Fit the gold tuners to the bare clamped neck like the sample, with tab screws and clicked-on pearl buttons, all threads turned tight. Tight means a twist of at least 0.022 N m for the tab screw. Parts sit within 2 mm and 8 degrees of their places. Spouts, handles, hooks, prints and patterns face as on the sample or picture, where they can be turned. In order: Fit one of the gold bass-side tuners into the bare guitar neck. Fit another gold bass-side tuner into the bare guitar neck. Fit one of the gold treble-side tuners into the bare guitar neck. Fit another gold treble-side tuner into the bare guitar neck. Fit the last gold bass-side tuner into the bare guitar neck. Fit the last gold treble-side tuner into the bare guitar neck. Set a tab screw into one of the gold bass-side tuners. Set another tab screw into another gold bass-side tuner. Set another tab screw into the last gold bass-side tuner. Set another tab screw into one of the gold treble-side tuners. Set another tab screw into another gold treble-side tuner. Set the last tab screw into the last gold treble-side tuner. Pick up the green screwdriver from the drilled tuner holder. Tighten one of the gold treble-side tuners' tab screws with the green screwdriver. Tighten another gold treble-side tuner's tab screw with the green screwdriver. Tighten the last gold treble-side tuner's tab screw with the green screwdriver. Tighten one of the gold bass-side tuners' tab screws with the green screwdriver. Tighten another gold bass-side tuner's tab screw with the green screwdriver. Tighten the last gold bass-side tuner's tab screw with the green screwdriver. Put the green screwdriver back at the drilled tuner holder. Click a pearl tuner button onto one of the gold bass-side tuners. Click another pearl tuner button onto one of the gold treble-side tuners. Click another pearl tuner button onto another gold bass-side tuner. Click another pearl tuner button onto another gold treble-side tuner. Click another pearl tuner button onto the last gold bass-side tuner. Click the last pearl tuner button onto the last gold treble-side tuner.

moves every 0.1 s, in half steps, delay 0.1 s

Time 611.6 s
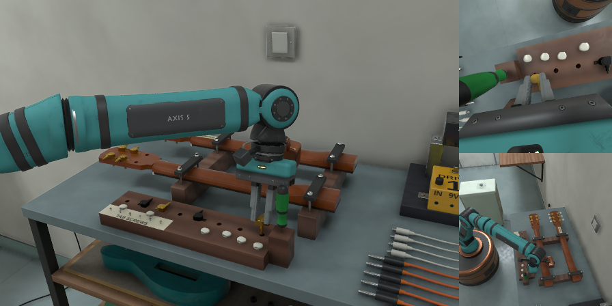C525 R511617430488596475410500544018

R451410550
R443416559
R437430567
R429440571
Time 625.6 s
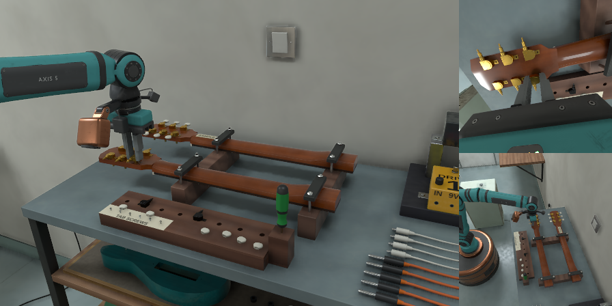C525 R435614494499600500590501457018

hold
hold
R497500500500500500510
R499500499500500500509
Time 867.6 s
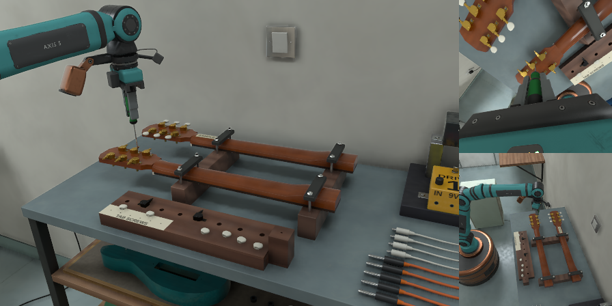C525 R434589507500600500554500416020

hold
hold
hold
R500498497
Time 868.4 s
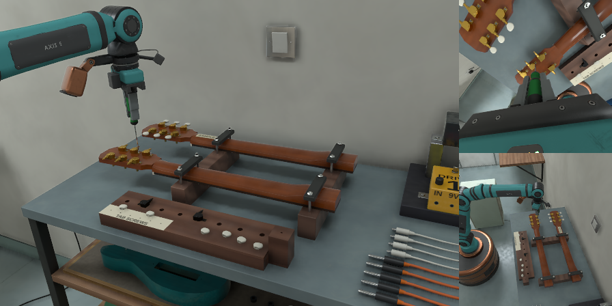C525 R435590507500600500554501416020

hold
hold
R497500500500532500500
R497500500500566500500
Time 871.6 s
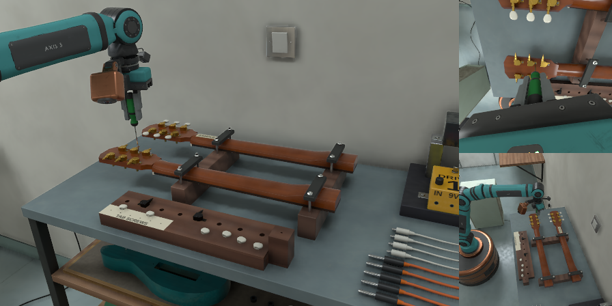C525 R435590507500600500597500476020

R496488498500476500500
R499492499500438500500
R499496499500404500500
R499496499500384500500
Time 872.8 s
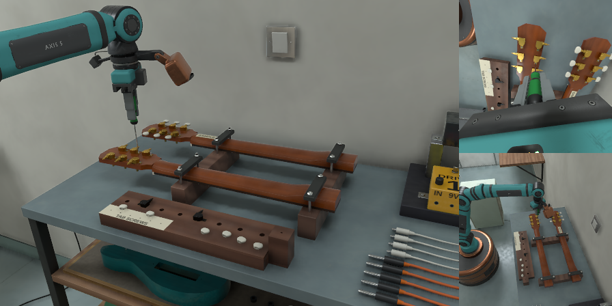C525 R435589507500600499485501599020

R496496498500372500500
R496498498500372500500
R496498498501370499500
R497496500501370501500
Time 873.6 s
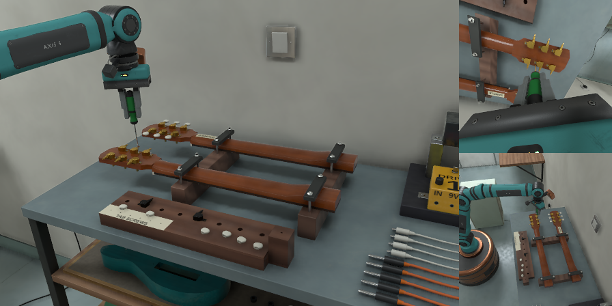C525 R434589507501600500403501476020

R497498500499370501500
R497498500499370501500
R497498500500370500500
R496496498500372500500
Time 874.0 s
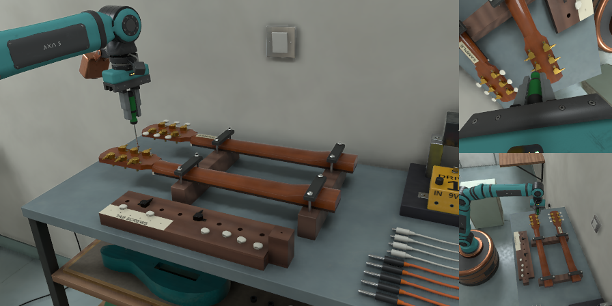C525 R434589507500600501453501412020

R497496497500372500500
R497498497499374501500
R499498499500386500500
R497498500499404499500
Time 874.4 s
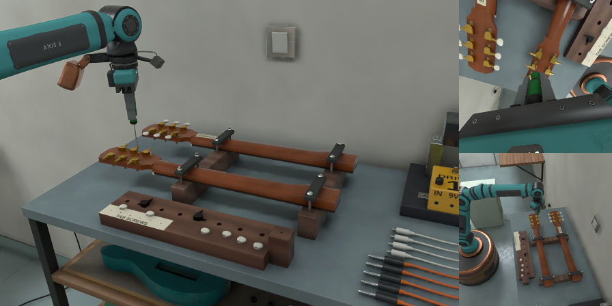C525 R434589507499600501530501405020

R496496498499440499500
hold
R499496499500494500500
hold
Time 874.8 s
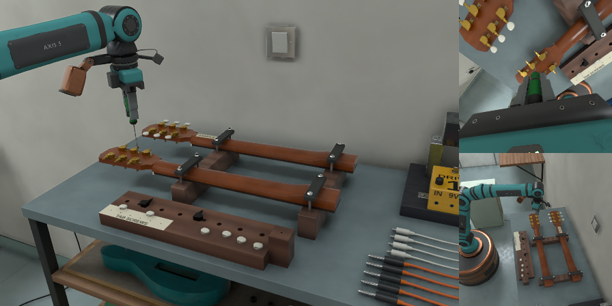C525 R434589507500600500554500416020

hold
R500498497
R502500496
R502504496
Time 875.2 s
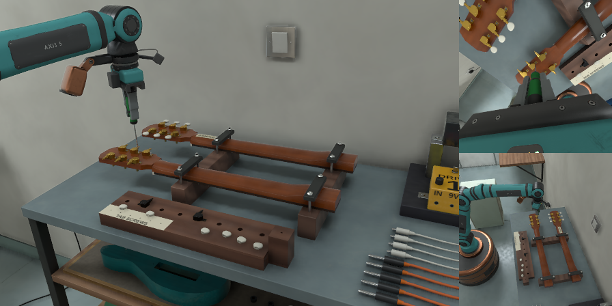C525 R434589507499600500554501416020

R499508496
hold
hold
hold
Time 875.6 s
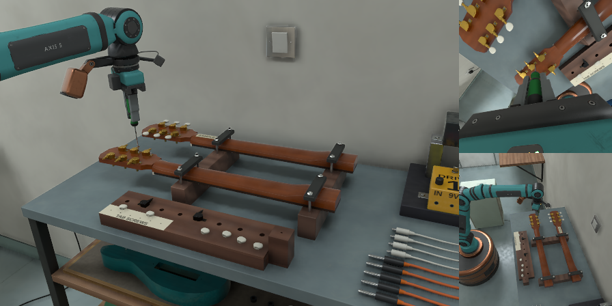C525 R435590507500600501554501416020

hold
R497500500500532500500
R496500501500566500500
R496500501500598500500
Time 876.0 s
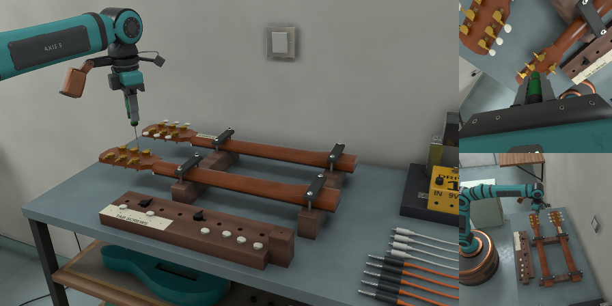C525 R434590507500600501538501408020

R497500500500616500500
R497502500500626500500
R497502500501630501500
R499502499501630501500
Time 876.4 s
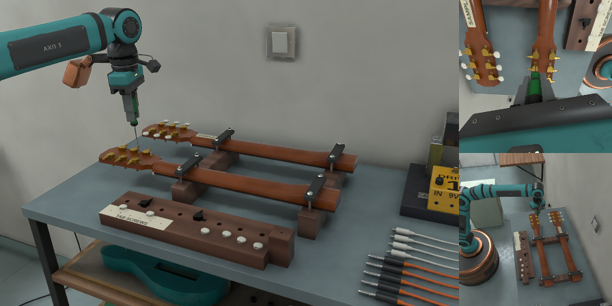C525 R434590507500600500463500407020

R499502499500630500500
R499502499500630500500
R497502500500630500500
R499502499500630500500
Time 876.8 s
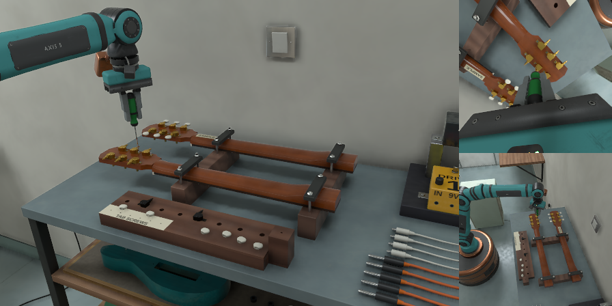C525 R435590507500600500407500464020

R499500499500630500500
R499500499499632499500
R499502499499632499500
R497502500499630499500
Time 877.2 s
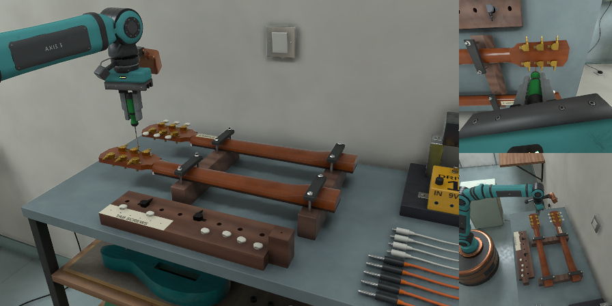C525 R435591507500600500411500546020

R497502497499630499500
R497502497499630499500
R497502497499630499500
R497502497499630501500
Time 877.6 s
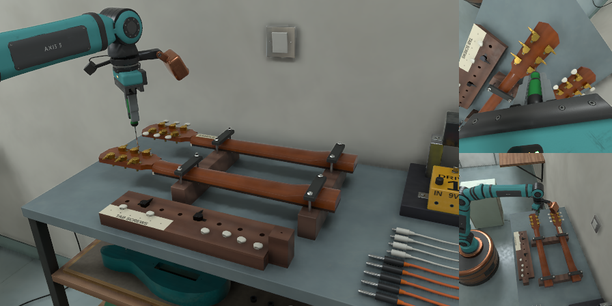C525 R435591507500600501473500596020

R499500499499630501500
R497500500499630501500
R496500498497632500500
R496502498497632500500
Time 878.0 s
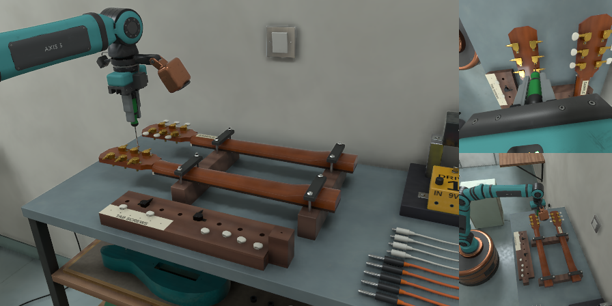C525 R435591507500600500553500585020

R496502498499630501500
R497502500500630503500
R497502500500628503500
R497500500499616501500
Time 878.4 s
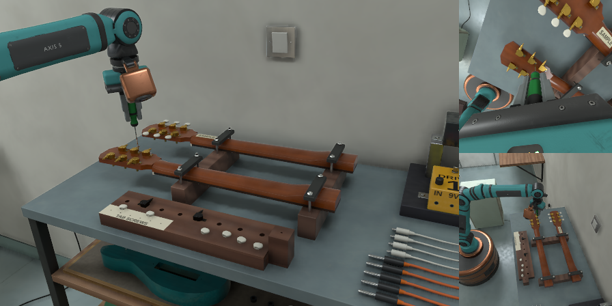C525 R435591507500600500598500518020

R497500500499596501500
R497494500499560501500
R496488498501524501500
R497488497501476501500
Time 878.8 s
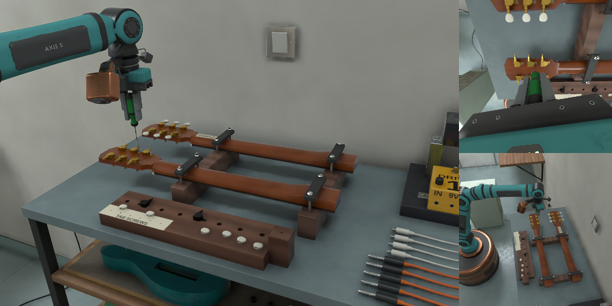C525 R435590507499600500597500474020

R497490497500438500500
R499496499500404500500
R497498500501386499500
R497496500501376499500
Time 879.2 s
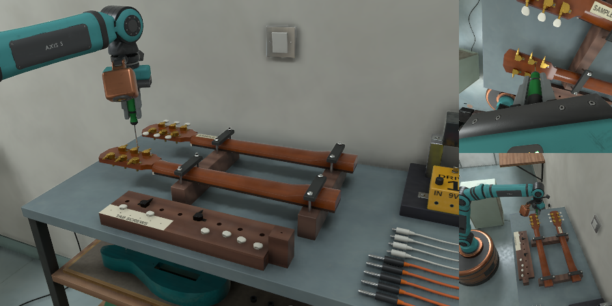C525 R435590507499600500596501526020

R497496500501372499500
R497496500499370499500
R497498500501370499500
R497496500501370499500
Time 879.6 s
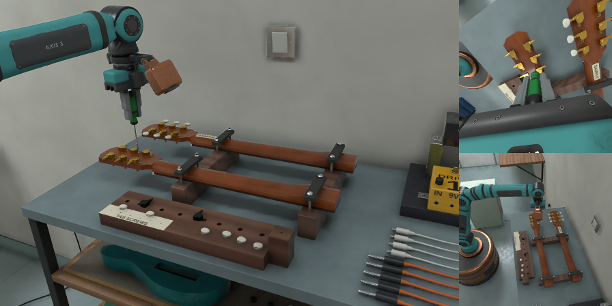C525 R435590507500600499546501589020

R499496499501372499500
R499496499500372500500
R497498500500372500500
R497498500500370500500
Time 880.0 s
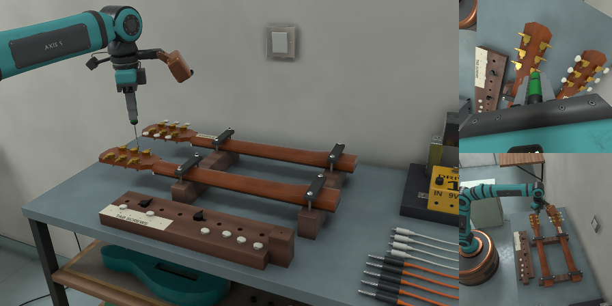C525 R435589507500600499465501594020

R496498498503370500500
R496496498501370501500
R496496498500372500500
R497498500500372500500
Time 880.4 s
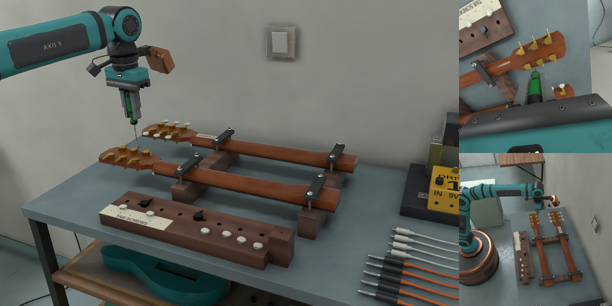C525 R434589507501600500407501537020

R497498500500372500500
R496496498500370500500
R496496498500370500500
R496498498499370501500
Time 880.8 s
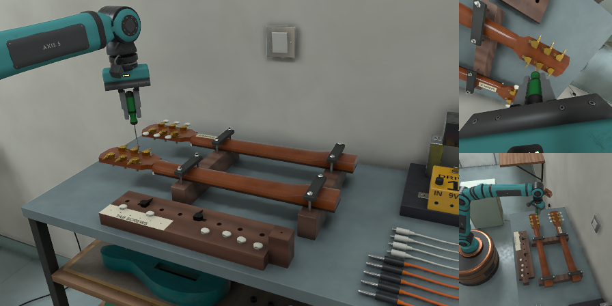C525 R434589507501600500410501456020

R499498499499372501500
R499498499499372501500
R499496499500372500500
R496496498500370500500
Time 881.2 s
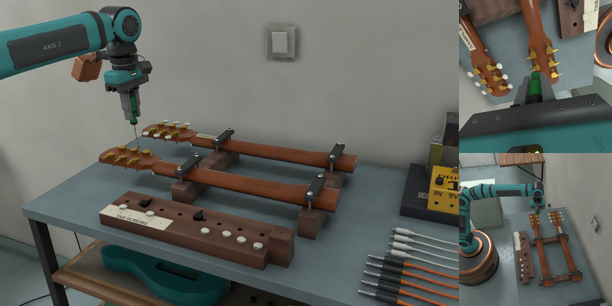C525 R434590507500600501471501404020

R496498498500372500500
R497498500499386501500
R499498499499406499500
R499496499499440499500
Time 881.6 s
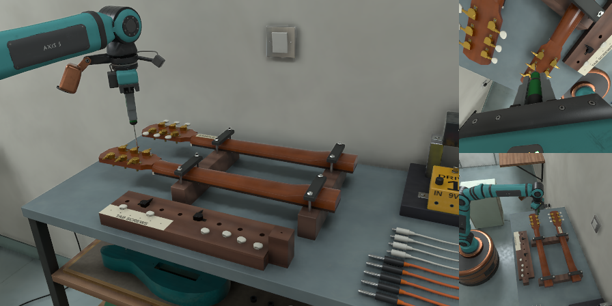C525 R434590507499600501544501410020

hold
hold
R497498500
hold
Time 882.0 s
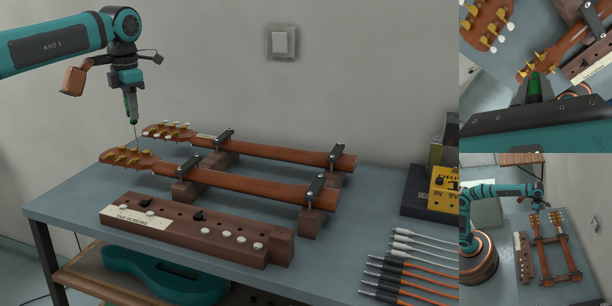C525 R434589507500600500554500416020

hold
R499498496
R500500494
R502504496
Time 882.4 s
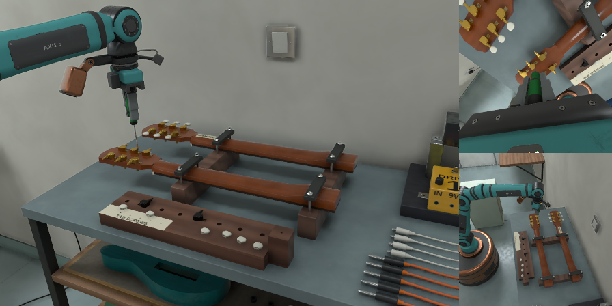C525 R434590507500600500554500416020

R500506497
R499506499
hold
hold
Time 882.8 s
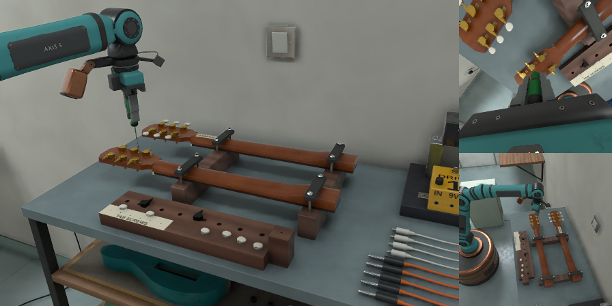C525 R434591507500600501554500416020

hold
hold
R497500500500530500500
R497500500500564500500
